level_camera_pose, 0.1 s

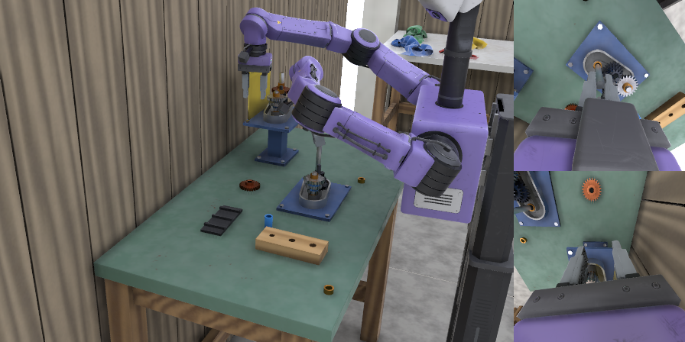R 4 535 1725, 0 100 0, -98 0 20, 42. L 195 634 1603, 24 97 3, 15 0 -99, 15. Base. Camera 807, 1 42 91, 100 -2 0
R501634681500600500402500520042 L549659651524597503515500401015 B500500500

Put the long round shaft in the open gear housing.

L549659651524597503515500401010
